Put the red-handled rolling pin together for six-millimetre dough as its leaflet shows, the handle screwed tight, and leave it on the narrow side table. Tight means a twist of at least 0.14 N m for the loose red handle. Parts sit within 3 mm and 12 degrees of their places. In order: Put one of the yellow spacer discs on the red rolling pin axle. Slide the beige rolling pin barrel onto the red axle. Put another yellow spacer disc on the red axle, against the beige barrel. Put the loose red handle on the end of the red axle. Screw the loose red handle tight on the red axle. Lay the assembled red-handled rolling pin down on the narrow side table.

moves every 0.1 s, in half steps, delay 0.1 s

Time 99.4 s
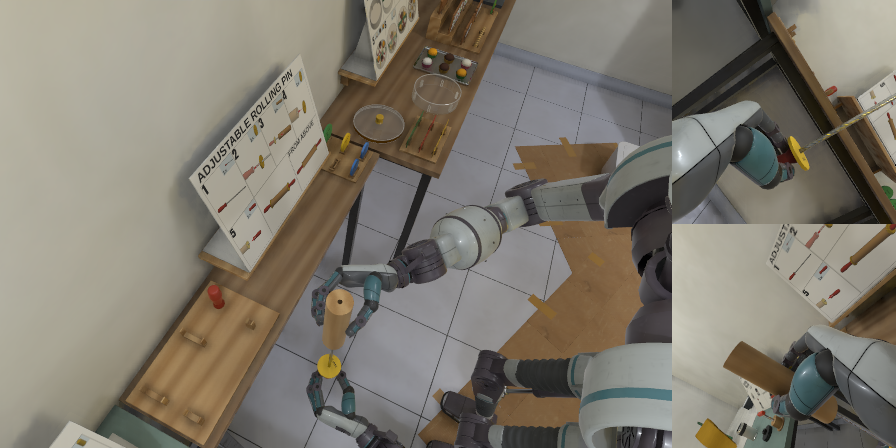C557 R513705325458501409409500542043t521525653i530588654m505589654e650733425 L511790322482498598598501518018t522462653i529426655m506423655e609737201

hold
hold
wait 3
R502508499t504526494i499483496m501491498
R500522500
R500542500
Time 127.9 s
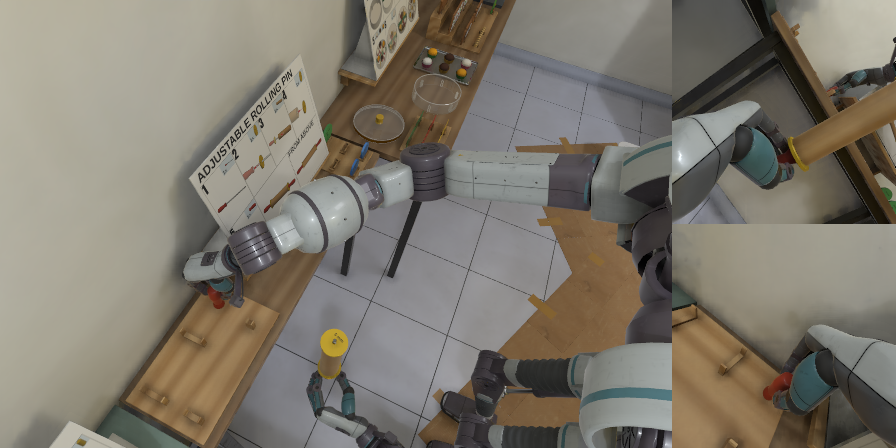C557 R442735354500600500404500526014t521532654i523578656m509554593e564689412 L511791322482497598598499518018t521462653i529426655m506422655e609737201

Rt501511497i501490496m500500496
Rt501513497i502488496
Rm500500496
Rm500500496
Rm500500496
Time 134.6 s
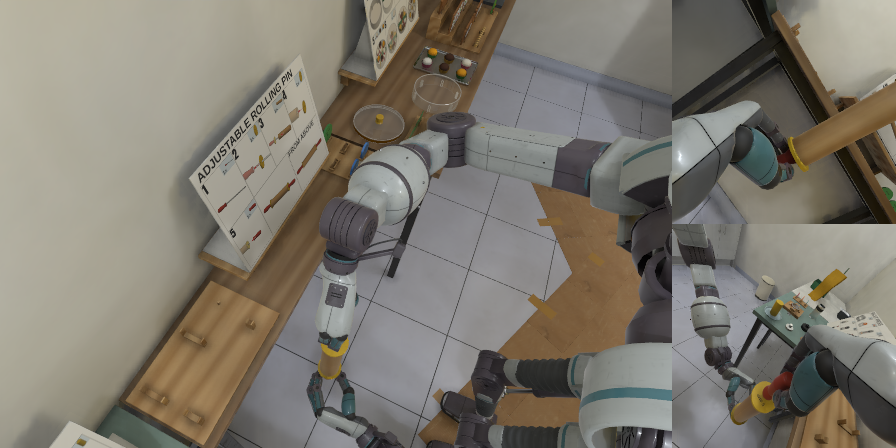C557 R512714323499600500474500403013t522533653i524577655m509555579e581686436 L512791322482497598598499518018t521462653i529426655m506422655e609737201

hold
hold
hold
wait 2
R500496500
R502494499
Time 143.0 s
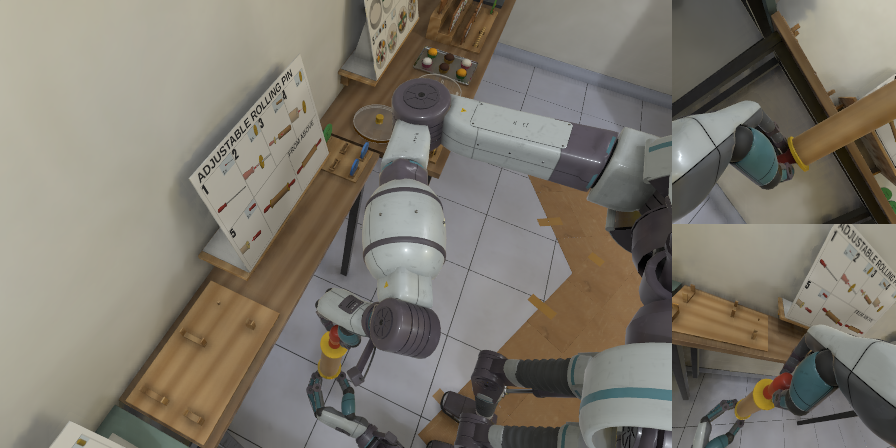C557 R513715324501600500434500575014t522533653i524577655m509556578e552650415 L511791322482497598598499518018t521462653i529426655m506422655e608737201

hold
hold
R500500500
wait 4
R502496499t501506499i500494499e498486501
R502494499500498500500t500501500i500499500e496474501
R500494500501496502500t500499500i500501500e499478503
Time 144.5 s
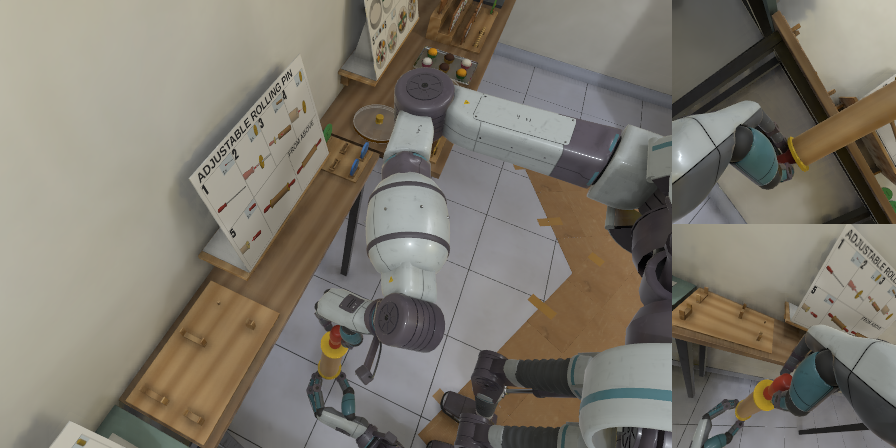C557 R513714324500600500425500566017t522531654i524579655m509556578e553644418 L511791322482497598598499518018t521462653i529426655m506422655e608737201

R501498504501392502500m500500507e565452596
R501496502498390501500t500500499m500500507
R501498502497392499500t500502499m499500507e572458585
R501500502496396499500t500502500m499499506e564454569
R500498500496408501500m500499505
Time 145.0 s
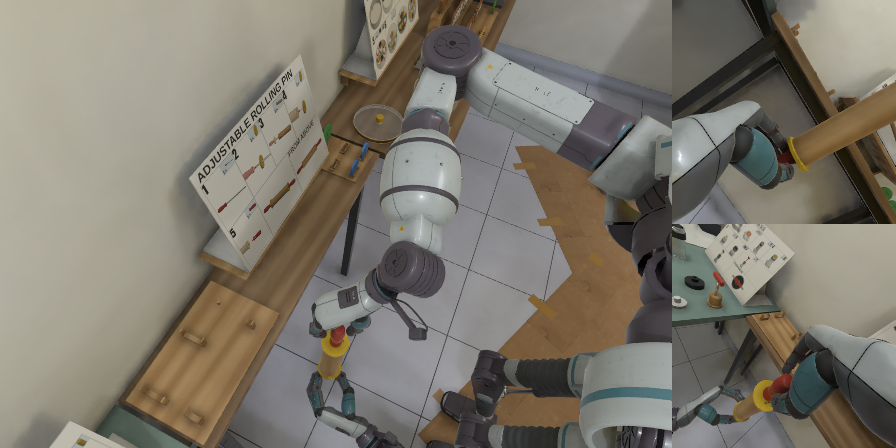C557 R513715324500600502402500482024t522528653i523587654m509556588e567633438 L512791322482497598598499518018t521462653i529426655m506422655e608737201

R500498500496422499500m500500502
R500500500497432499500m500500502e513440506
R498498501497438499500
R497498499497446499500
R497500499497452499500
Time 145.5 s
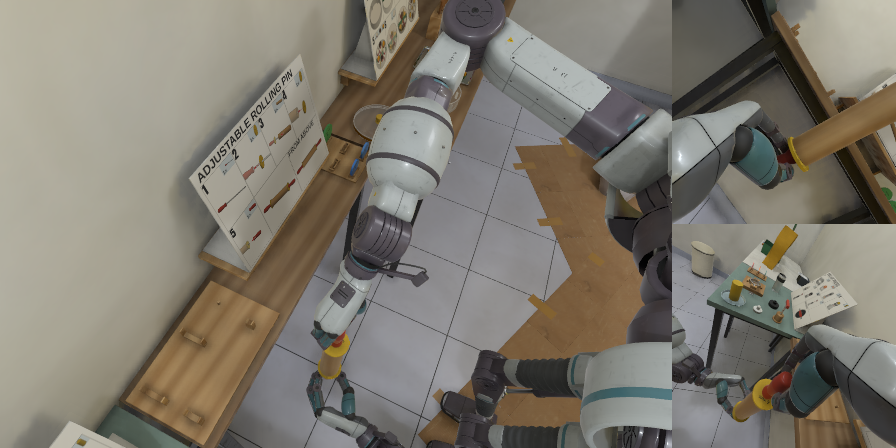C557 R513714325499600501436500423022t522529653i523587654m508555593e572618442 L511791322482497598598499518018t521462653i529426655m506422655e608737201

R498500501497454499500e492484488
R498500501499454498500
R497498499500450500500
R500500500499442498500e492586507
R500500500499438498500
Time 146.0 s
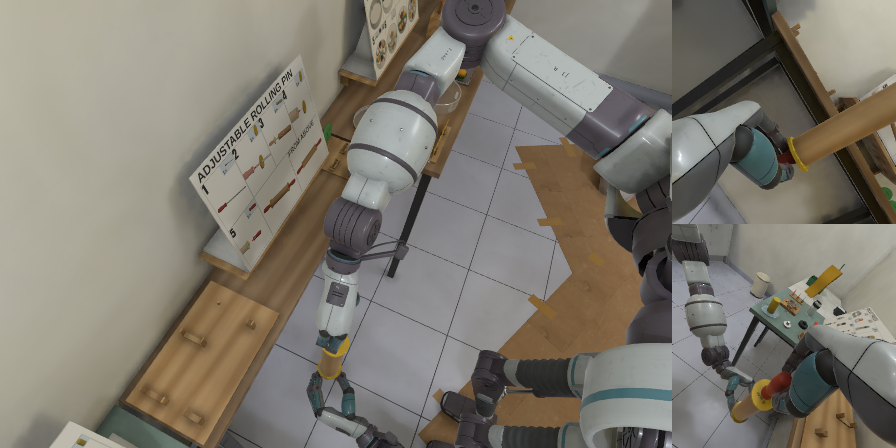C557 R512714324498600500474500403022t522529653i523587654m508555593e571619441 L512791322482497598598499518018t521462653i529426655m506422655e608737201

R501500497499432498500e476572481
R501500497502418499500
R499500498502402499500e446550436
R499502496502394499500
R499500496504390499500e431514405
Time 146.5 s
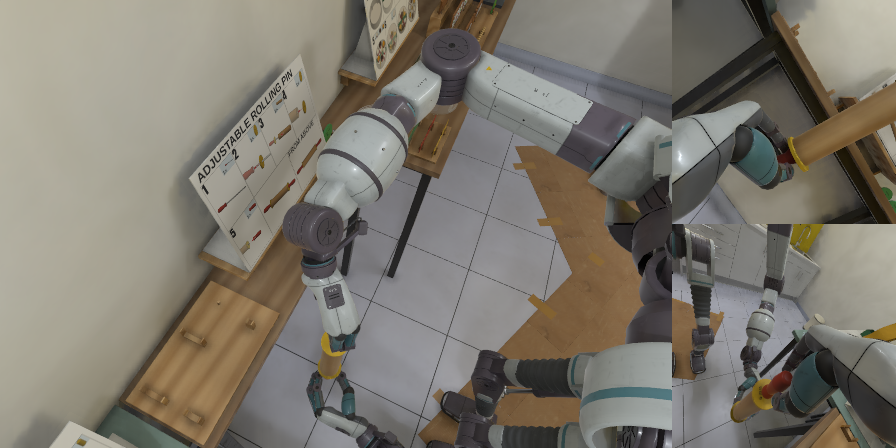C557 R513714325498600499541500409022t522529653i523587654m508555593e564637434 L512791322482497598598499518018t521462653i529426655m506422655e608737201

R502502495504388501500e433500398
R501500496504388501500
R503500497506388500500e447484402
R502502499507388502500e453474408
R502500499508388504500
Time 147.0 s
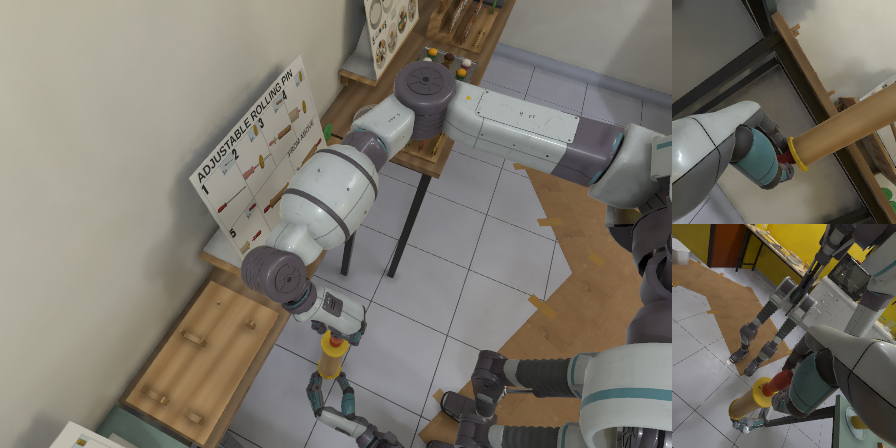C557 R513715324499600497600500494022t522529653i523587654m508555593e547637408 L512791322482497598598499518018t521462653i529426655m506422655e609737201

R501498497507396502500e473470433
R502500499507432502500
R500498500
R501500502503496501500
hold
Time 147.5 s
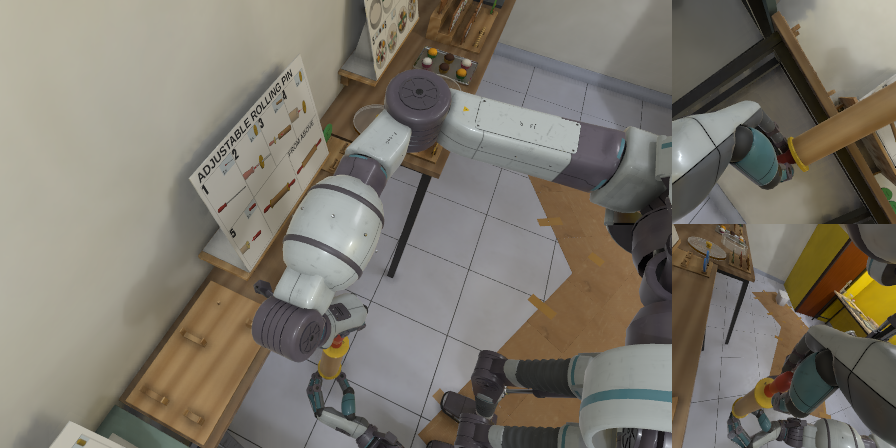C557 R513714324499600499586501552022t522529653i523587654m508555593e544633399 L511791322482497598598499518018t521462653i529426655m506422655e608737201

hold
hold
R508508497503500501500t500502500
R515516499t500505500i500497501
R513514500t500505500
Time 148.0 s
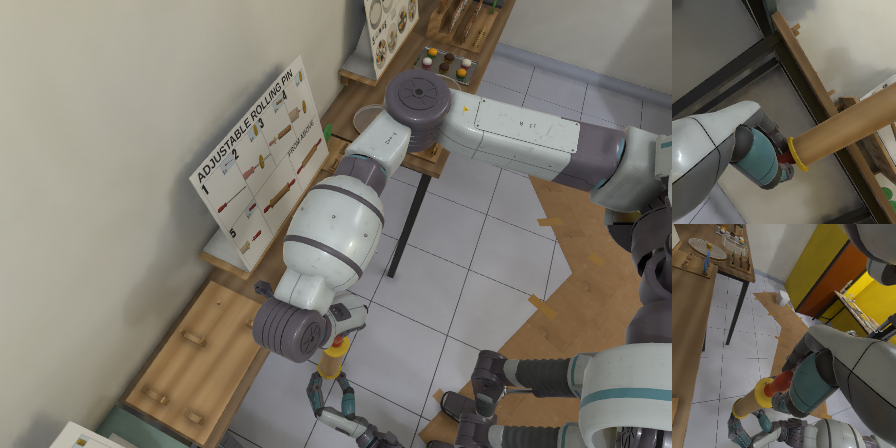C557 R514715324499600500586501552021t522530653i523587654m508555593e544634399 L511791322482497598598499518018t521462653i529426655m506422655e608737201

Rt499505500i500495500
R500500500t499504500i500493500
Rt500504500i501493500
Rt500501500i500497500
Rt501504499i501496499m500500499
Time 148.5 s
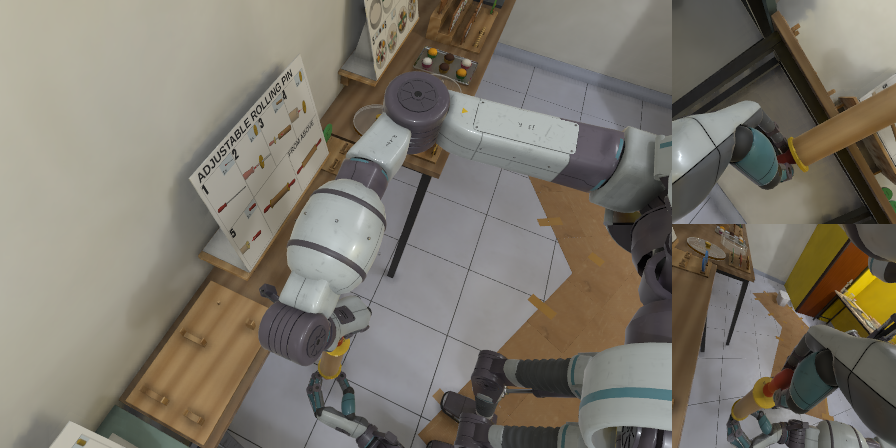C557 R515717324499600500586501552012t521535654i523581656m508555593e544635399 L511791322482497598598499518018t521462653i529426655m506422655e608737201

Rt501508498i501493498m500500496
R500500500500506500500t501511497i501490497
R498500501500546500500t501511497i501490497m500500496e509508520
R498500501498588501500t501512497i502488497m500500496
R497498503498610501500t502513497m500500496e530524568
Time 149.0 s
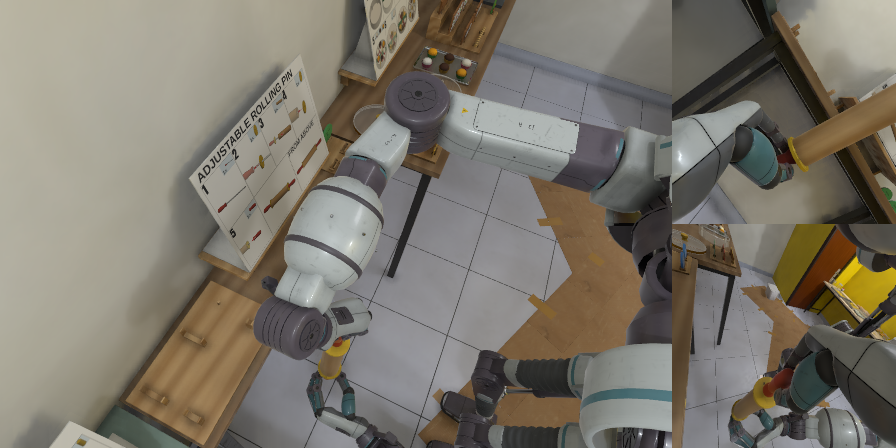C557 R514717324498600501595501533010t521537653i523579655m509555588e544635400 L511791322482497598598499518018t521462653i529426655m506422655e608737201

R499500504497616499500m500500496e540522584
R498496505496616499500m500500496e547514594
R499498504496616499500m500500496
R501498502496616501500e566504604
R499496503494616502500m500500497e571486600
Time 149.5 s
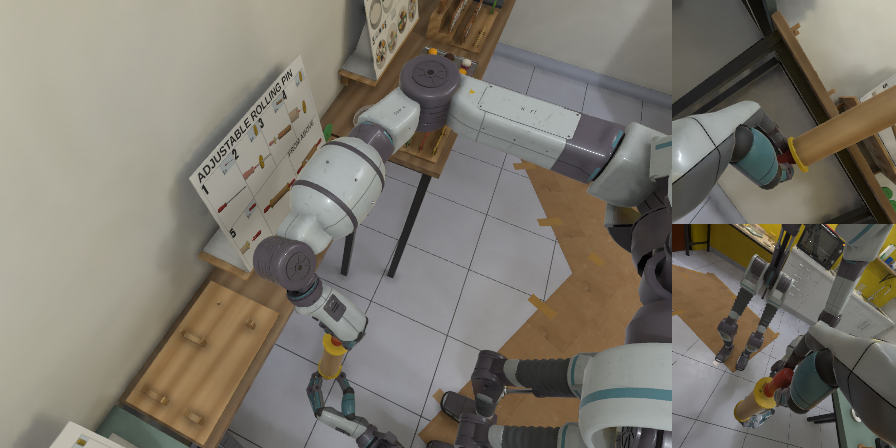C557 R514717324499600502577502437010t520537653i524579655m509555582e554640420 L512791322482497598598499518018t520462653i529426655m506422655e608737201

R499496504494610502500
R501498504494602500500e562462576
R503498501494586502500
R502498499494570502500t503512497m500501499
R502498499496558501500e521436518
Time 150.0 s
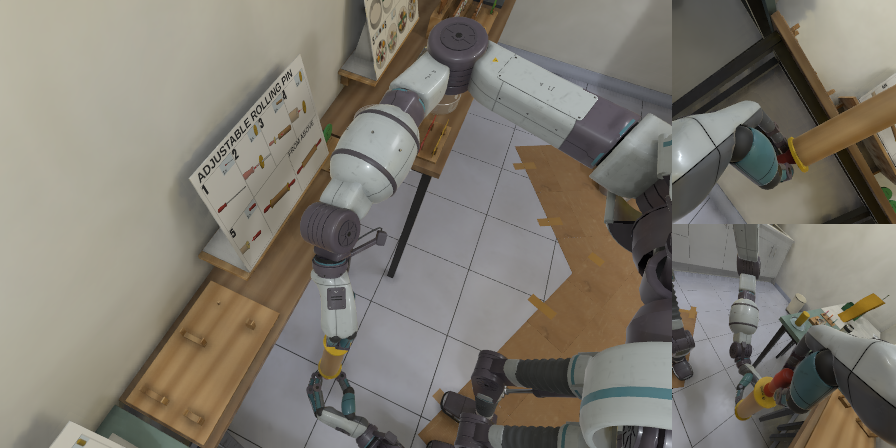C557 R514717325499600502500502400010t520537653i524579655m509555579e568632439 L511791322482497598598499518018t520462653i529426655m506422655e608737201

R501500502499554503500
R500498500499552503500
R504498499498550501500e507436495
R504498501498548501500e506474500
R503498501499546503500
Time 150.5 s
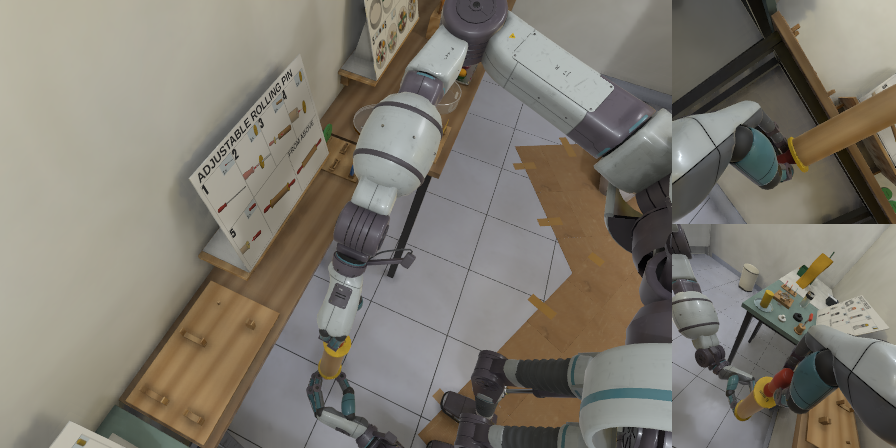C557 R514717325500600501451500413011t521537653i524579655m509556579e571613440 L511791322482497598598499518018t520462653i529426655m506422655e608737201

R501500502499546503500
R500498500499550503500
R502500499500564500500e503568514
R500498500500574500500
R500498500501586502500e477564483
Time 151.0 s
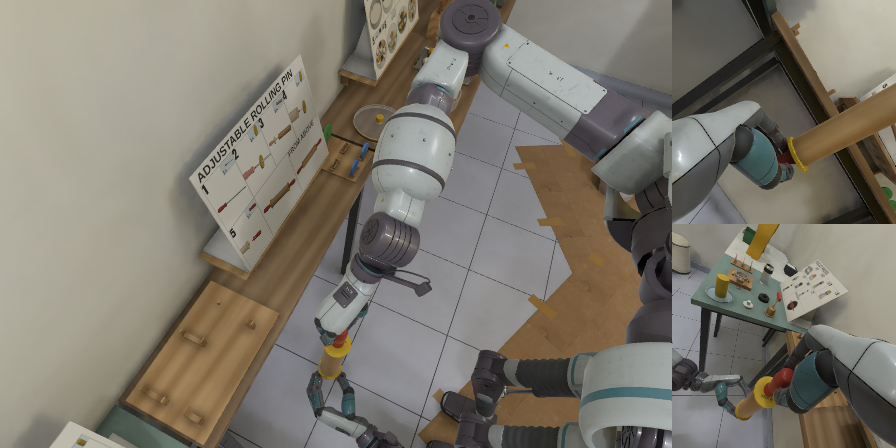C557 R514717325500600500418500442011t521537653i524579655m509556579e573624443 L511791322482497598598499518018t520462653i529426655m506422655e608737201

R500500500501598502500e458562457
R500500500501608502500e439550434
R499498498501612502500
R501500497503614501500e427556398
R501498497504616501500t504513497e430558391
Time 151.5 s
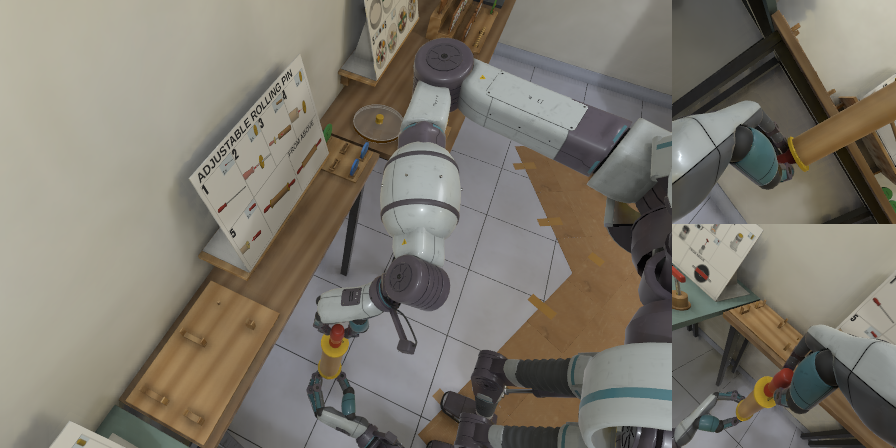C557 R514717326499600498408500538011t521537653i524579655m509556579e559642428 L511791322482497598598499518018t521462653i529425655m506422655e608737201

R501498497504600501500
R503500497504558499500
hold
hold
hold
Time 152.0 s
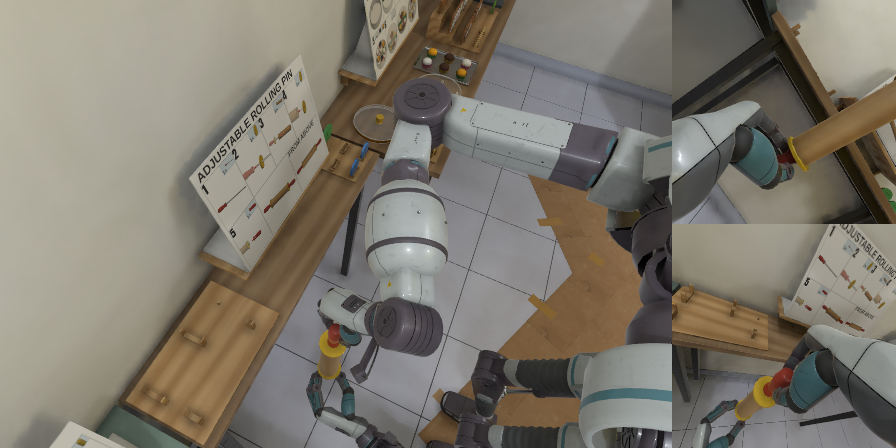C557 R514717325499600499434500576010t522537653i524579655m509556579e553651416 L511791322482497598598499518018t521462653i529425655m506422655e608737201

hold
hold
R500500500502498499500t501507498i500493498e495480498
Rt500501500i500499500e493466498
R502498499500496500500t500499500i500501500e496464499
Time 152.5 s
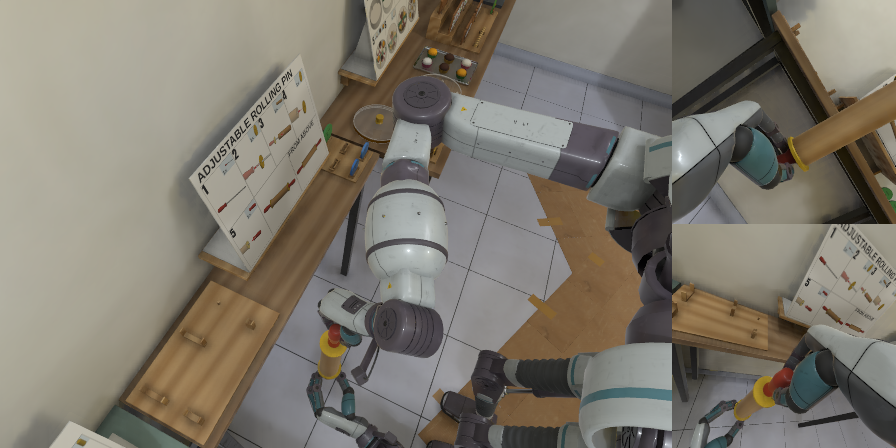C557 R514717325499600501434499575011t522537653i523580655m509556579e552649416 L511791322482497598598499518018t521462653i529425655m506422655e608737201

R502498499500494500500e499470503
R500498500500484500500t500499500i500501500e504472511
R500500500500468500500
R501498502500438500500t501496500i500504500
R501498502500410500500t500492500i499507500m500499506
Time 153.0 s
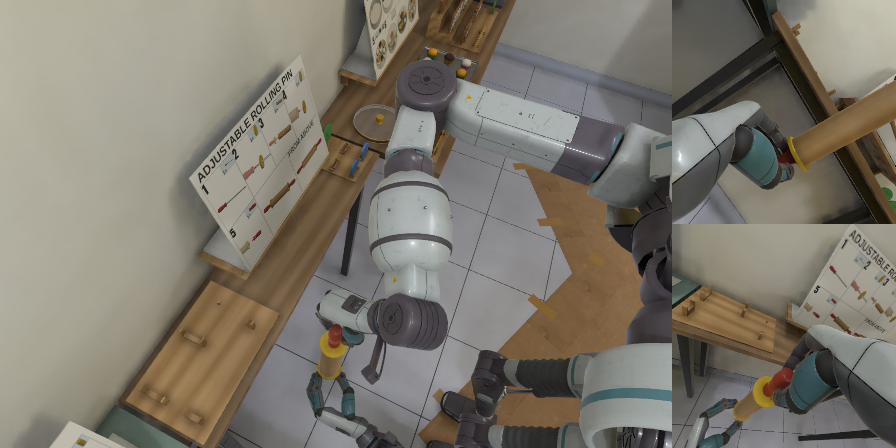C557 R514717325499600501422499562014t522535654i523582655m509556579e552641417 L511791322482497598598499518018t521462653i529425655m506422655e608737201

R501498502500394500500t499494500m500498509
R501498502500390500500t499497500i499502500m500498509e571464596
R501498502497392499500m500500503
R500496500497394499500m500500503e562452568
R500496500496406499500m500500503
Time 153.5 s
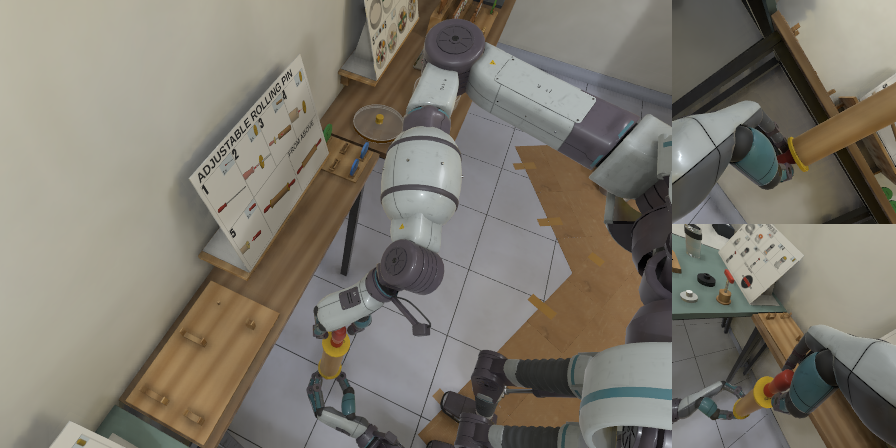C557 R514717325500600502403500475023t522528654i522588655m509554588e566632437 L512791322482497598598499518018t521462653i529426655m506422655e608737201

R500496500496420499500m500500503e528438520
R500498500497430499500m500500503
R499498498497436499500m500501502
R499502498497446497500m500501502
R497498499497454499500
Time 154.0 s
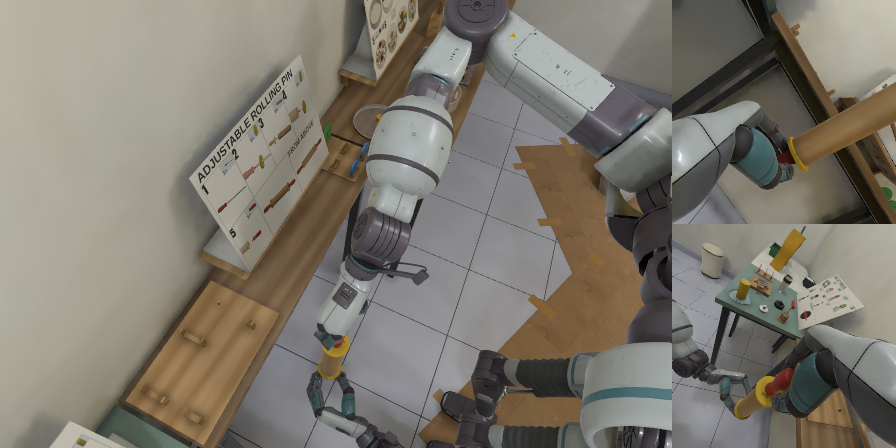C557 R514717325499600501440500420023t522528654i522587655m509554592e572615441 L512791322482497598598499518018t521462653i529426655m506422655e608737201

R498498501499458498500e495488493
R498498501499458498500e501550515
R500498500499454498500e507602532
R500500500499446498500e502632525
R500500500499438498500
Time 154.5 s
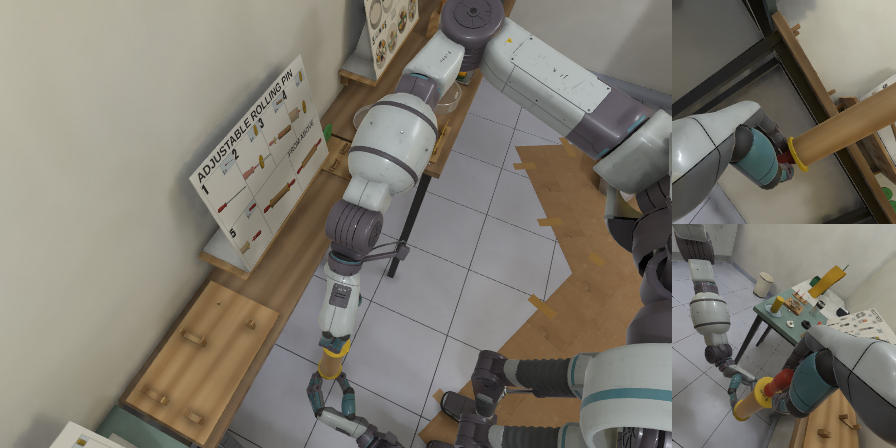C557 R514716325499600501476500403023t522528654i522587655m509555593e571618441 L512791322482497598598499518018t521462653i529426655m506422655e608737201

R499500498499432498500
R501498496502420499500e465560461
R501500496502406499500
R501500496504398499500e437530422
R501502497504392499500e430514408
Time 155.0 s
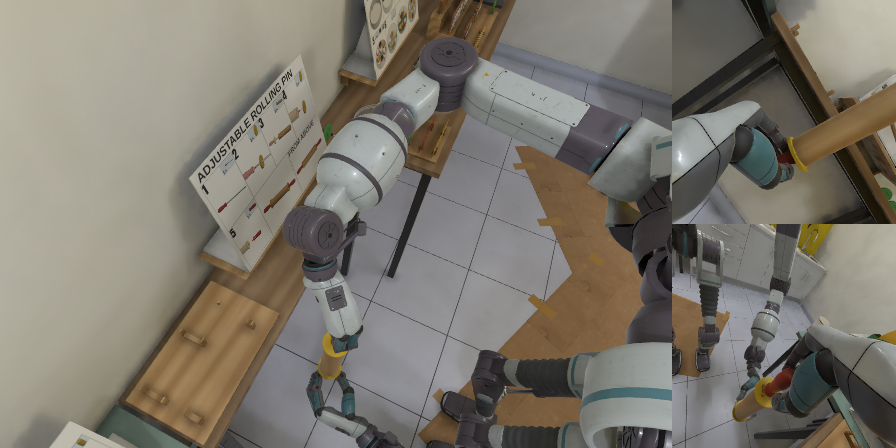C557 R514716325498600499546500411023t522528654i522587655m509555593e565640436 L511791322482497598598499518018t521462653i529426655m506422655e608737201

R501498496504388499500e432498401
R501498496506388498500
R501500496506388500500e441470398
R501500497507388502500e448456404
R501498497507388502500e457456411
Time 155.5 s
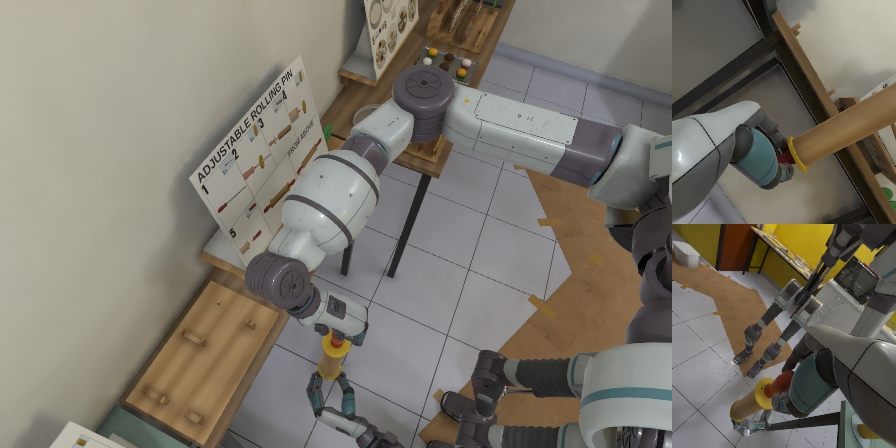C557 R514716324499600498599501489023t522528654i522587655m509555593e550641413 L511791322482497598598499518018t521462653i529426655m506422655e608737201

R504500499507390502500
R502498499506420500500e480474450
R500498500506462500500
hold
hold
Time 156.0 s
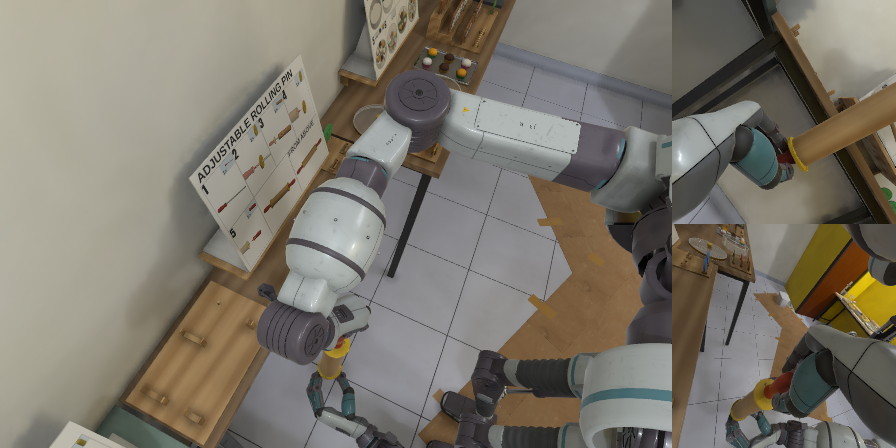C557 R514716324500600500585500553023t522528654i522587655m509555593e543633399 L511791322482497598598499518018t521462653i529426655m506422655e608737201

hold
hold
R504502499499500503500t500502500i501496500
R506506500498500505500t500505500i501493500
Rt500506500i501492500
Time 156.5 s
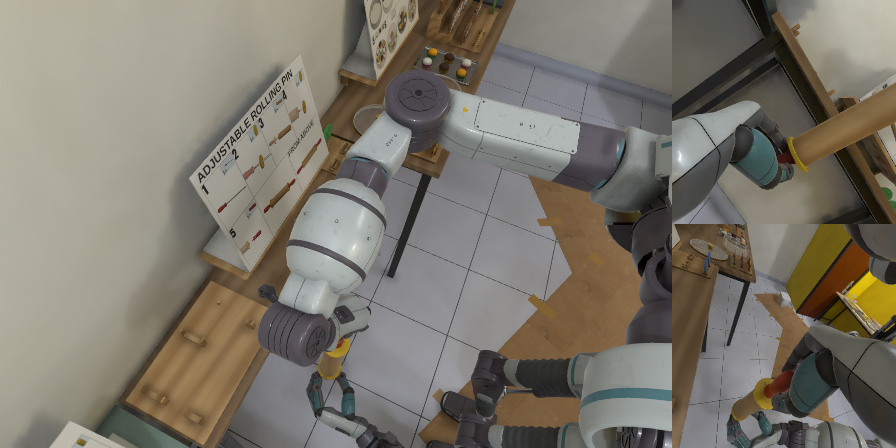C557 R514716324498600500585501553021t522529654i523585655m509555593e543633399 L511791322482497598598499518018t521462653i529426655m506422655e608737201

Rt500506500i501492500
Rt500505500i501493500
Rt500503499i501495499
Rt500507498i501492497m500500497
Rt501512497i502488496m500499496
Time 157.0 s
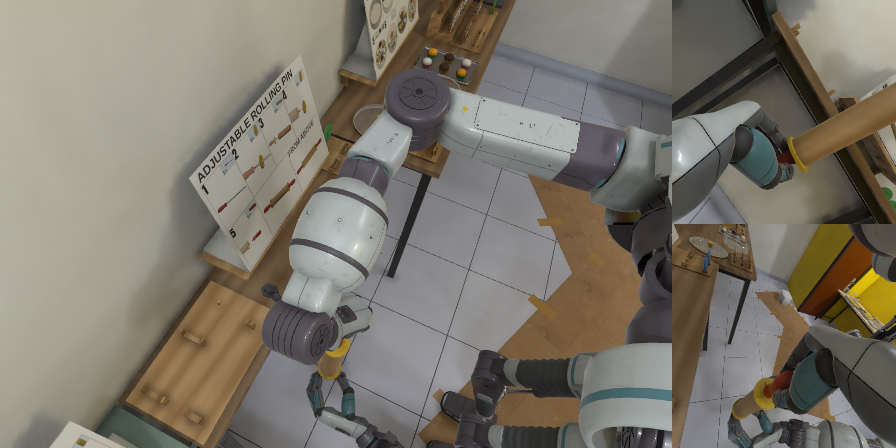C557 R515717324497600499585503552013t522533654i524578655m509555592e544634400 L511791322482497598598499518018t521462653i529426655m506422655e608737201

Rt501513497m500499496
R502500499500508500500t501514497i502487497m500500496
R500500500498546501500m500500496
R498500501497588499500t501513497m500500496e518524545
R497500503496612499500i501487496m500500496
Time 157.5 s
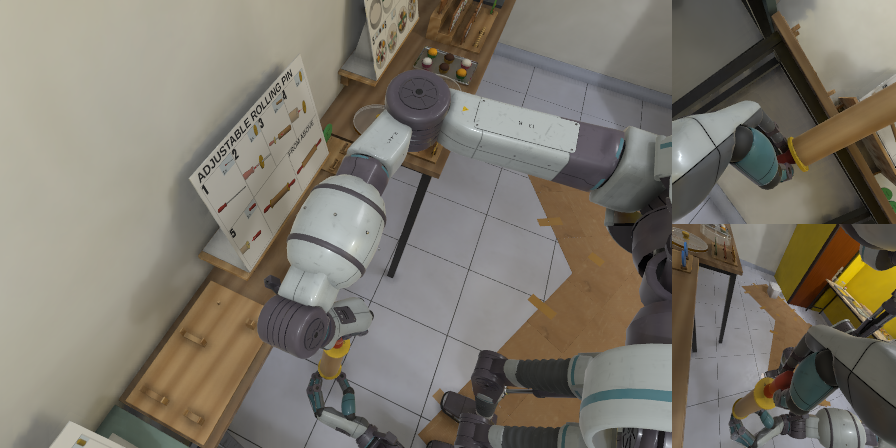C557 R515717324497600500594503534012t521534653i524577656m509554586e544635401 L511791322482497598598499518018t521462653i529426655m506422655e609737201

R497498503496616499500e542522585
R499498504493616498500m500500496e549518593
R499496503493616498500
R499500503493618498500e568506604
R498498505494616500500t503513497m500501498
